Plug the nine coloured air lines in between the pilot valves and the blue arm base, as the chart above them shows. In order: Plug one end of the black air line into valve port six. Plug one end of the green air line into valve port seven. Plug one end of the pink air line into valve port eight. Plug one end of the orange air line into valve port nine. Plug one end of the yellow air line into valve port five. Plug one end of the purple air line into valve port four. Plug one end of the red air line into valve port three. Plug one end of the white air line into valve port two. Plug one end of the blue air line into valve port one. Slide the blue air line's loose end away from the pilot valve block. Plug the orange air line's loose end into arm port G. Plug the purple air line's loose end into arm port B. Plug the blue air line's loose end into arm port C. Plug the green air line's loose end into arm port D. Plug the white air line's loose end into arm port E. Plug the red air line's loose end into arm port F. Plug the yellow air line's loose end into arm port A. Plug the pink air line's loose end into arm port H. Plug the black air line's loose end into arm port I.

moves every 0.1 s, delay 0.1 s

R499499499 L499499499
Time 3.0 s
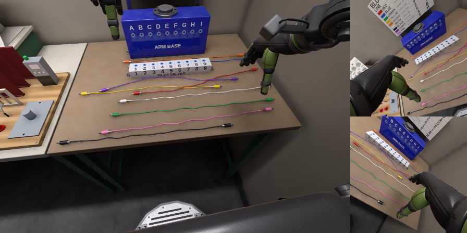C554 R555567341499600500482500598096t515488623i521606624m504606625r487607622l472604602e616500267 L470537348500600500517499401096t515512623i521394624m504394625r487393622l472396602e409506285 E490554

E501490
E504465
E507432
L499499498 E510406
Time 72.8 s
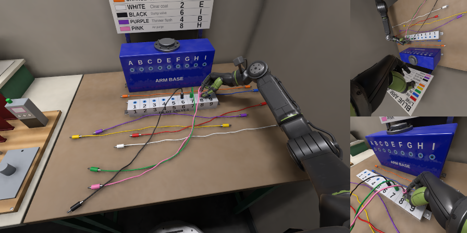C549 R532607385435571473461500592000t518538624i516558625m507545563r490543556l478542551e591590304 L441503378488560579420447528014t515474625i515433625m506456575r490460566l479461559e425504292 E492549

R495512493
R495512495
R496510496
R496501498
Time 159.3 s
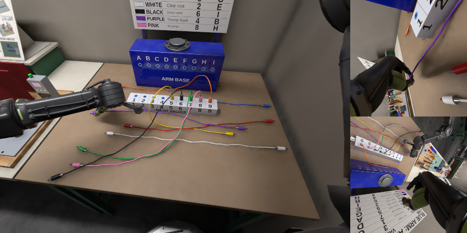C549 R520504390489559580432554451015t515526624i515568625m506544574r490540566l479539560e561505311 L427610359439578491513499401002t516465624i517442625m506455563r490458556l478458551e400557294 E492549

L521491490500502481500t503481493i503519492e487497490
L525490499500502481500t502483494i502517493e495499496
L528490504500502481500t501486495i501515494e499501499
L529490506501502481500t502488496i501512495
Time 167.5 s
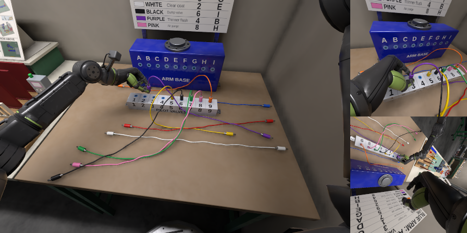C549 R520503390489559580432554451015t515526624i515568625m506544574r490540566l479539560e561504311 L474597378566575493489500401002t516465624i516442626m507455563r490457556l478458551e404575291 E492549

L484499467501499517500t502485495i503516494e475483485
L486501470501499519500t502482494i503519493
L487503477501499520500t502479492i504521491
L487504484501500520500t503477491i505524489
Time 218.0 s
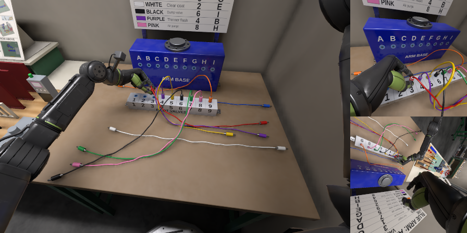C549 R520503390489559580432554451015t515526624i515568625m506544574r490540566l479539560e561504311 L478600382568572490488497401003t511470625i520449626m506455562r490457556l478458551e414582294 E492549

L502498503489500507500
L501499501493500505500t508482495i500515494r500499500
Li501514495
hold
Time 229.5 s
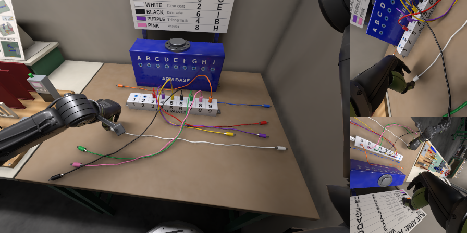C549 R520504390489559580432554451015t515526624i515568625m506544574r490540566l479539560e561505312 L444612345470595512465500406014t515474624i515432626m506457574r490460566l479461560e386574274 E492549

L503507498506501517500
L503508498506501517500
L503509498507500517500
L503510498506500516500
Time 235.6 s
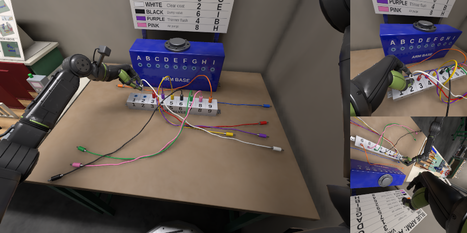C549 R520504390489559580432554451015t515526624i515568625m506544574r490540566l479539560e561505311 L467596382567574491487500401001t515466624i516443626m507455562r490457556l478458551e408581291 E492549

L501509500t503481493i503519492
Lt503487496i501514495
L500501499
Li502514495
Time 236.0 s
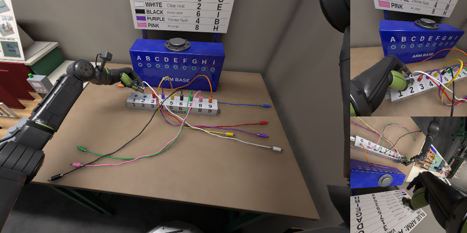C549 R520504390489559580432554451015t515526624i515568625m506544574r490540566l479539560e561505311 L468600383569572492488501401002t516466624i516443626m507455562r490457556l478458551e410583291 E492549

hold
hold
hold
hold
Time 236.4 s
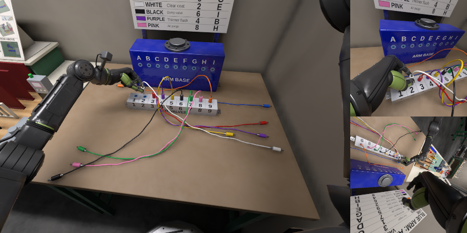C549 R520504390489559580432554451015t515526624i515568625m506544574r490540566l479539560e561505311 L468600383569572492488501401002t516466624i516443626m507455562r490457556l478458551e410583291 E492549

L500499498
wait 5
L501502500501500500500
L502505500502500499500
L502506500
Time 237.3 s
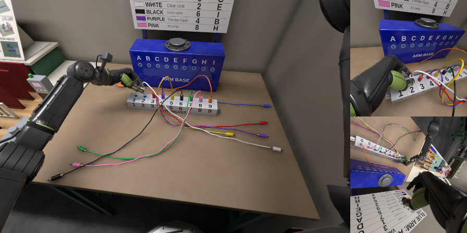C549 R520504390489559580432554451015t515526624i515568625m506544574r490540566l479539560e561505311 L468601383569572493488501401002t516466624i516443626m507455562r490457556l478458551e410584291 E492549

L501505500
L500504499
L500503498
L500504498
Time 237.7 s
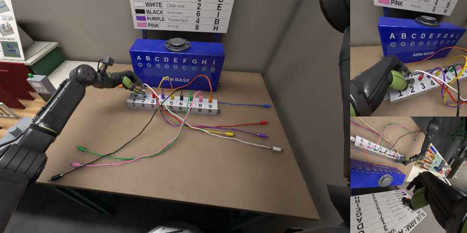C549 R520504390489559580432554451015t515526624i515568625m506544574r490540566l479539560e561505311 L468603383570571493488502401002t516466624i516443626m507455562r490457556l478458551e411585291 E492549

L500505498
hold
Lt501483494i503517493
L501502499t501480493i503519492
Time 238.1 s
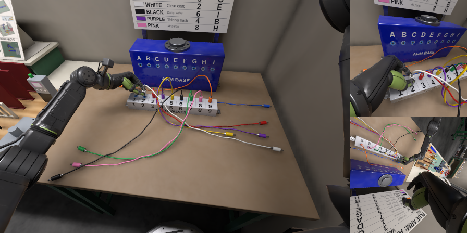C549 R520504390489559580432554451015t515526624i515568625m506544574r490540566l479539560e561505311 L468604383570571494488503401002t516466624i516443626m507455562r490457556l478458551e411586290 E492549

Lt502478491i504522490
Lt502475490i505524489
L500503498t503471487i506528486
L500508497
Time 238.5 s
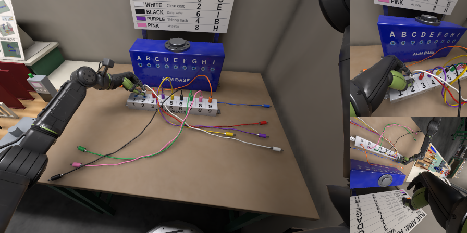C549 R520504390489559580432554451015t515526624i515568625m506544574r490540566l479539560e561505311 L468605384570571493488503401001t516465624i516443626m507455562r490457556l478458551e411586291 E492549

L500514496e499504497
L500516496t502473488
L500517495
L502516495
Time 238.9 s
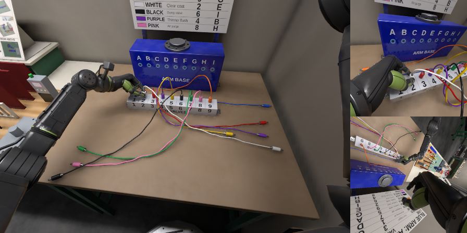C549 R520503390489559580431554451015t515526624i515568625m506544574r490540566l479539560e560505312 L468607384570571494488504401000t518464624i516442626m507455562r490457556l478458551e411587290 E492549

L503514494
L502515493
L501515493
L501516494i506531485
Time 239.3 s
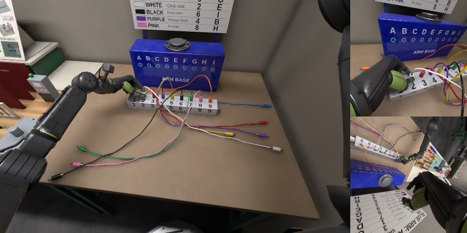C549 R520504390489559580432554451015t515526624i515568625m506544574r490540566l479539560e560505312 L468608383571571495489505401000t519462623i516441626m507455562r490457556l478458551e410588289 E492549

L500516495
L501516496
L502514497
L503514496
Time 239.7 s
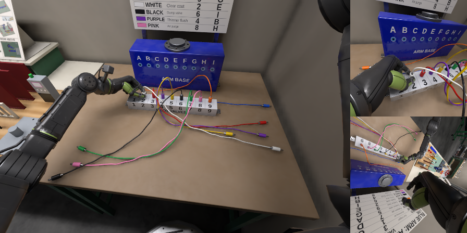C549 R520503390489559580432554451015t515526624i515568625m506544574r490540566l479539560e560505312 L468608383571570495489505401000t520462623i516441626m507455562r490457556l478458551e410588289 E492549

L503514494
L502514495
L502512497
L502502499
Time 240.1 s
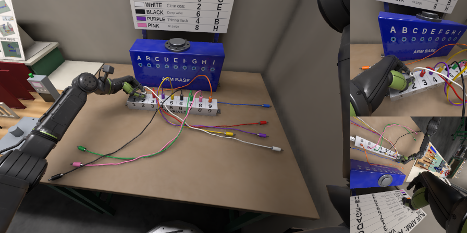C549 R520504390489559580432554451015t515526624i515568625m506544574r490540566l479539560e560505312 L468608383571570495489505401000t520462623i516441626m507455562r490457556l478458551e411588289 E492549

L502492502
L501491502
L501492501
hold
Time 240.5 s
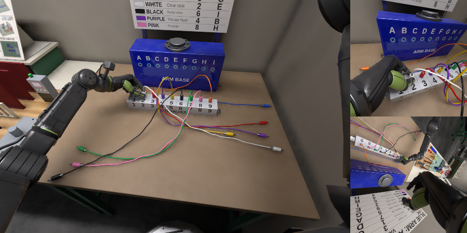C549 R520504390489559580432554450015t515526624i515568625m506544574r490540566l479539560e560505311 L468607383569572493488502401000t518464624i516442626m507455562r490457556l478458551e411586290 E492549

hold
L500496500
L500498499t501480492i504523490
L500499499t500493498i501508498
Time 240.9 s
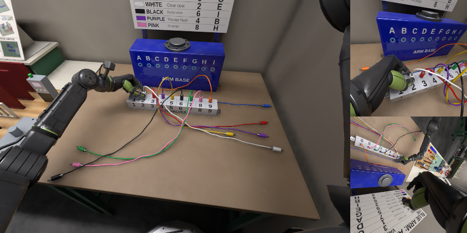C549 R520503390489559580432554451015t515526624i515568625m506544574r490540566l479539560e561504311 L468607383569572493488502401000t518464624i516442626m507455562r490457556l478458551e411586290 E492549

Lt500501500i499499500
Lt499503500i498497500
Lt500504499i499495499
Lt498509500i499490499m500501505r500502504l501502504
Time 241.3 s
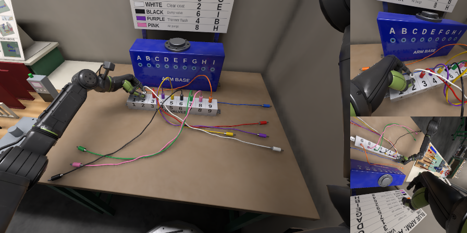C549 R520503390489559580432554451015t515526624i515568625m506544574r490540566l479539560e561504311 L468607383570571493488502401005t518467624i515440626m507455562r490457556l478458551e411587290 E492549

Lt498509500i500493499m500501504l500501503
Lt498504501i500496500m500501507r500502507l501502506
L500499498r500500504l500501503
L498495499r500500504l500500503
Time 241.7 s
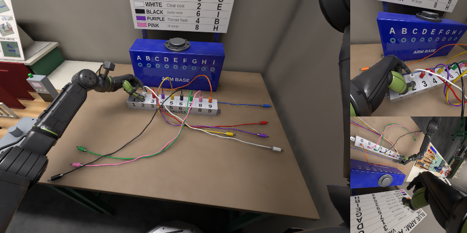C549 R520503390489559580432554451015t515526624i515568625m506544574r490540566l479539560e561504311 L468607383570571493488502401016t516475624i515432625m507457568r490459561l478460556e411587290 E492549

L494490499t499499500i500501500m500500502l500500502
L488483500m500500502r500500502l501501502
L485478501500500501500m500500502r500500502l501501502
L484480504500500504500m500500502
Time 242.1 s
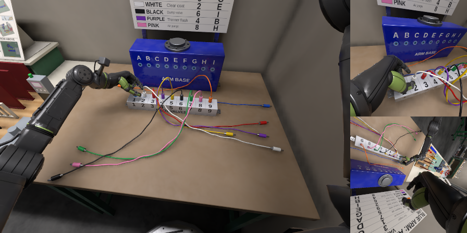C549 R520503390489559580432554451015t515526624i515568625m506544574r490540566l479539560e561504311 L464603384570572493488502401014t515474624i515432626m507457571r490459564l478461559e410585290 E492549

L484487509501500507500m499500502r500501501
L486498514501499511500m499500502
L488506517500499515500
L490511518500499517500
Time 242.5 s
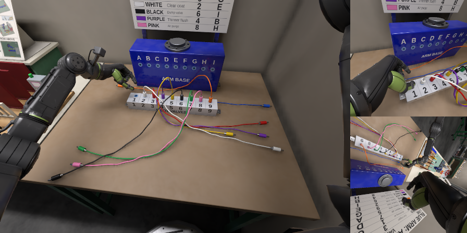C549 R520503390489559580432554451015t515526624i515568625m506544574r490540566l479539560e561504311 L458600389560580494489501401014t515474624i515432626m506457573r490460566l479461559e410578294 E492549

L490513518501499516500
L493516513501500513500
L495518508501500509500
L498515503
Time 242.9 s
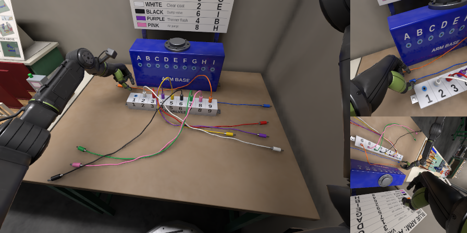C549 R520503390489559580432554451015t515526624i515568625m506544574r490540566l479539560e561504311 L453607396542590494489499401014t515474624i515432626m506457574r490460566l479461559e416572299 E492549

L499510500
L500505498
hold
Lt500503501
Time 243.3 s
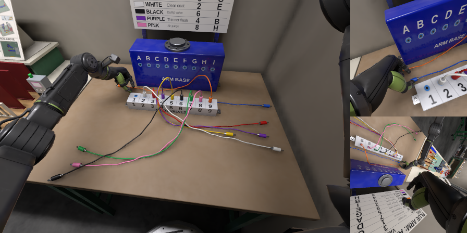C549 R520503390489559580432554451015t515526624i515568625m506544574r490540566l479539560e561504311 L453611396541591495489500401011t515471624i515432626m506457574r490460566l479461559e418573300 E492549

Lt500504501
L501500498t500505501
L500504498
L500509498500501500500t500506501
L500514498
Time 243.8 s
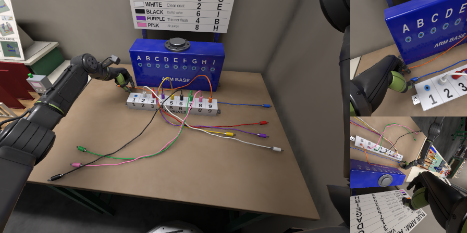C549 R520503390489559580432554451015t515526624i515568625m506544574r490540566l479539560e561504311 L452612396541591495489500401011t515471624i515432626m506457574r490460566l479461559e418573300 E492549

L501516498501501499500t500507501
L501515497
L500513497
L500510497t500508501
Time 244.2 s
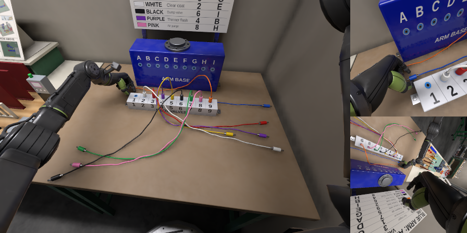C549 R520503390489559580432554451015t515526624i515568625m506544574r490540566l479539560e561504311 L453619396541591495488500401012t515472624i515432626m506457574r490460566l479461559e420576299 E492549

L501506497
L501506497t499508501
hold
Lt498509501
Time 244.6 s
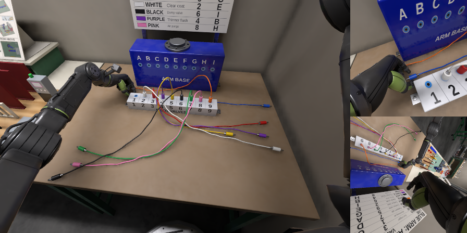C549 R520503390489559580431554451015t515526624i515568625m506544574r490540566l479539560e561504311 L452619397542591496488501401012t516472624i515433626m506457574r490460566l479461559e421576300 E492549

hold
Li499500500
L501503496t498509501
L501500496
L500499497
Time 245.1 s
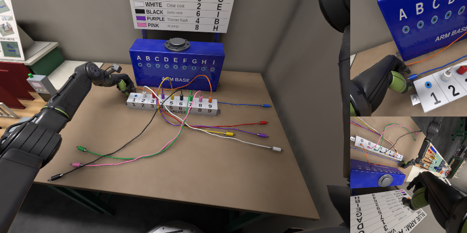C549 R520504390489559580432553451015t515526624i515568625m506544574r490540566l479539560e560504311 L452619397541591496488501401013t515473624i515433626m506457574r490460566l479461559e421576300 E492549

hold
Lt499501501i500506500
Lt500498501
Lt500497501i501506500
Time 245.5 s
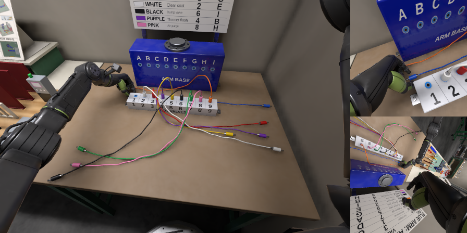C549 R520503390489559580432554451015t515526624i515568625m506544574r490540566l479539560e561504311 L452619397541591495488501401011t515472624i515435626m506457574r490460566l479461559e420576299 E492549

L500500497t500496500i501506500
Lt500495500i501506500
Lt500494500i501506500
Lt500494500i501506500
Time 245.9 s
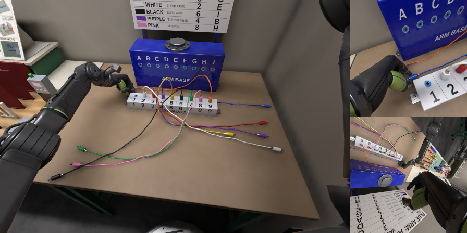C549 R520503390489559580432554451015t515526624i515568625m506544574r490540566l479539560e561504311 L452619396541591495488500401004t515469625i516442626m506457574r490460566l479461559e420577300 E492549

Lt500493498i501507498
Lt501483493i503518492m500500498r500500498l500499498
Lt502473488i505527486m501500497r500500497l501500497
Lt503471487i505527485l501499497
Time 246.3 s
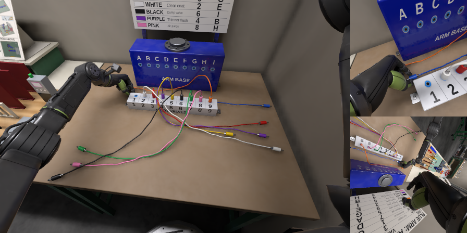C549 R520504390489559580432554451015t515526624i515568625m506544574r490540566l479539560e560504311 L452619396541591495488500401001t516467625i517445626m506457573r490460565l479461558e420576299 E492549

Lt503470487i504526486m500500497r500500497l501499497
Li505526487m500500497r500500497
Lt503471488m500500497l500500498
Lm500500497r500500497l500500498
